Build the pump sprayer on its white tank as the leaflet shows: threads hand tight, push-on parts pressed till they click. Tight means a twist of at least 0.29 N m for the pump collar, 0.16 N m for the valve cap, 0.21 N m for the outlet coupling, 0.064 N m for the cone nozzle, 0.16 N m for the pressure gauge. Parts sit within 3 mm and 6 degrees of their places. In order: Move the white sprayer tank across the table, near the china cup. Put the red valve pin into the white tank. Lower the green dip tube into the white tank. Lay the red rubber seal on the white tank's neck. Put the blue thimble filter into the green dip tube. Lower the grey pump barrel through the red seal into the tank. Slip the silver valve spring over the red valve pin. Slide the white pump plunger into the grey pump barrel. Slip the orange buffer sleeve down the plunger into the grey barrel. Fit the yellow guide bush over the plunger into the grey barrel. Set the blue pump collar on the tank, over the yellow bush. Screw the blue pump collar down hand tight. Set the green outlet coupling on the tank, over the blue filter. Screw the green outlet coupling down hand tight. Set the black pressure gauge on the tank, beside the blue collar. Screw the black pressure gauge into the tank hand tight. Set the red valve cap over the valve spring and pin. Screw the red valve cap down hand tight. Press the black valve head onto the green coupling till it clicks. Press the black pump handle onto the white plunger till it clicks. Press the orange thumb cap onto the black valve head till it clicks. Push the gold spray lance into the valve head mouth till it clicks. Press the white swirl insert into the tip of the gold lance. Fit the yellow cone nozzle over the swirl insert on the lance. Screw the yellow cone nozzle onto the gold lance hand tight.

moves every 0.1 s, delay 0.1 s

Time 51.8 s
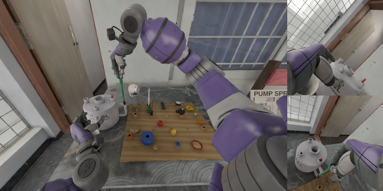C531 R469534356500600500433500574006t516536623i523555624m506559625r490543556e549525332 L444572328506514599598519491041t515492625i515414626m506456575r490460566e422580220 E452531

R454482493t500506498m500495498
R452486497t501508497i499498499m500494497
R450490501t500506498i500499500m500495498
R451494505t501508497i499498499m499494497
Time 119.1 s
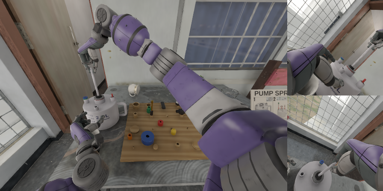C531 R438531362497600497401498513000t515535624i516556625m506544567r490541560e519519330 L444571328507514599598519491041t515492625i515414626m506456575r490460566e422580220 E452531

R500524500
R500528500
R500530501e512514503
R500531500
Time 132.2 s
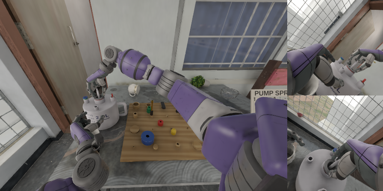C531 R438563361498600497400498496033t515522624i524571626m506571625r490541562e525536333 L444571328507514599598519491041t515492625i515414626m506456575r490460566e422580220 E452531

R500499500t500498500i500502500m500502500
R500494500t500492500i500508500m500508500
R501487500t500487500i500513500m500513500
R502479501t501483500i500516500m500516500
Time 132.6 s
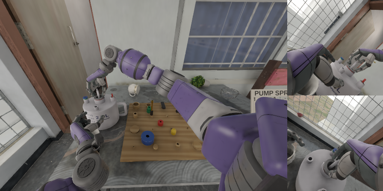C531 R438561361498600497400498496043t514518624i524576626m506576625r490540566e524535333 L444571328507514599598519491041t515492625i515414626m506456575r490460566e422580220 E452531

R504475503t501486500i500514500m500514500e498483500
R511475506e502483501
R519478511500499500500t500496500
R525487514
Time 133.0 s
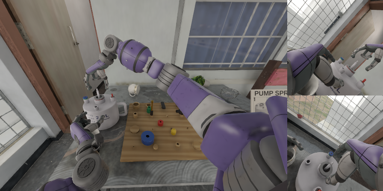C531 R441552363498600497400498496073t515503624i524591626m507591626r490540566e525530333 L444571328507513599598519491041t515492625i515414626m506456575r490460566e422580220 E452531

R528497516500500499500
R531511516500501499500
R534522517
R536529517500503500500
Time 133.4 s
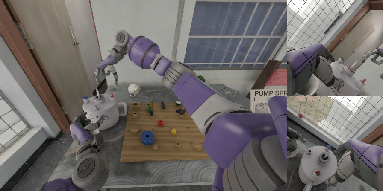C531 R453550369498600497400498496076t515501624i524592626m507592625r490540566e532530334 L444571328507514599598519491041t515492625i515414626m506456575r490460566e422580220 E452531

R537532517500505499500
R539534516500506499500
R539533515500506500500
R540533514500508500500e537507493
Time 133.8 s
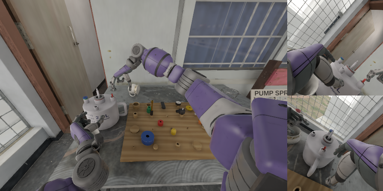C531 R471566377499600497400499503076t515501624i524592626m507592625r490540566e550538333 L444571328507514599598519491041t515492625i515414626m506456575r490460566e422580220 E452531

R540534513500509499500
R540533511500511499500
R540532510500512500500
R540525510500513500500
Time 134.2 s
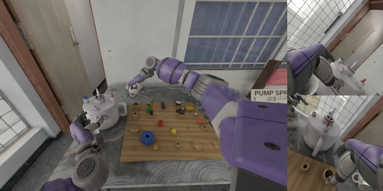C531 R487579382499600498401500516076t515501624i524592626m507592625r490540566e561539329 L444571328507514599598519491041t515492625i515414626m506456575r490460566e422580220 E452531

R541518509500515499500
R541510507500516500500
R542504506500517500500
R541501505500519499500
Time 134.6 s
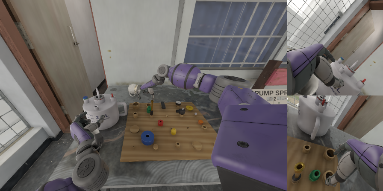C531 R505587386499600498407500537076t515501624i524592626m507592625r490540566e575538324 L444571328507514599598519491041t515492625i515414626m506456575r490460566e422580220 E452531

R537501503500518499500
R535502503500518500500
R534502502500518500500
R533503501500518499500
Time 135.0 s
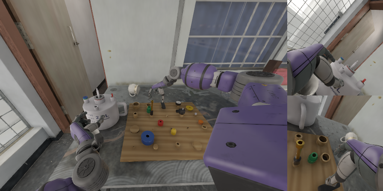C531 R524588388499600498424500565076t515501624i524592626m507592625r490540566e588530315 L444571328507514599598519491041t515492625i515414626m506456575r490460566e422580220 E452531

R532503500501519499500
R529503499501518500500
R529503499500518500500
R528503499500518499500e510492488
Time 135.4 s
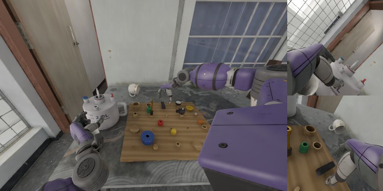C531 R537589388499600499445500583076t515501624i524592626m507592625r490540566e594523309 L444571328507513599598519491041t515492625i515414626m506456575r490460566e422580220 E452531

R528504498500519499500
R527504498500518500500
R526503498500518500500
R525498498500518500500
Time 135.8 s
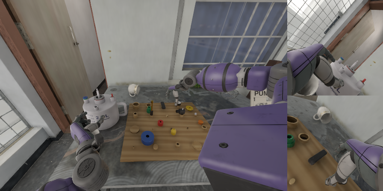C531 R548591387499600499467500594076t515501624i524592626m507592625r490540566e597521305 L444571328507514599598519491041t515492625i515414626m506456575r490460566e422580220 E452531

R524494497500518499500
R524494496500519499500
R523496496500519500500
R524502496500518500500
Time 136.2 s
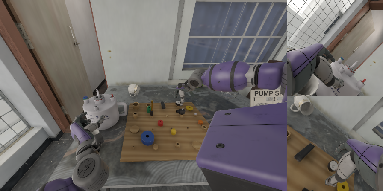C531 R560589386500600500499500600076t515501624i524592626m507592625r490540566e599516300 L444571328507514599598519491041t515492625i515414626m506456575r490460566e422580220 E452531

R523508495500518499500
R522510496500518499500
R521511496500518500500
R520508496500517500500
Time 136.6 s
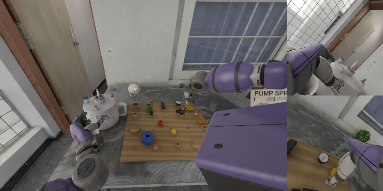C531 R569591384500600500523500597076t515501624i524592626m507592625r490540566e600516299 L444571328507514599598519491041t515492625i515414626m506456575r490460566e422580220 E452531

R518503496500515499500
R513501496500511499500
R508501498500507500500e502503498
R504501499
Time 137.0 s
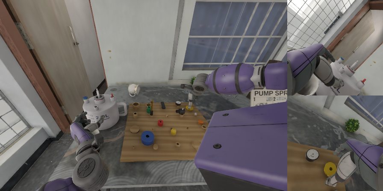C531 R577594382500600500544500590076t515501624i524592626m507592625r490540566e600515299 L444571328507514599598519491041t515492625i515414626m506456575r490460566e422580220 E452531

R501500500500501500500
hold
hold
R499505499t500503500i500499500m500497500
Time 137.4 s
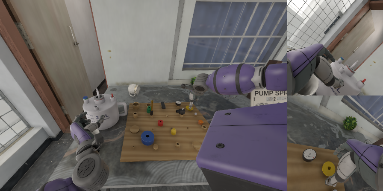C531 R578594382500600500547500588076t515501624i524592626m507592625r490540566e600516299 L444571328507514599598519491041t515492625i515414626m506456575r490460566e422580220 E452531

R499510499t500505500i500497500m500495500
R499512499t500505500m500495500
R500511500t500505500i500497500m500495500
R500509500t500505500i500497500m500495500
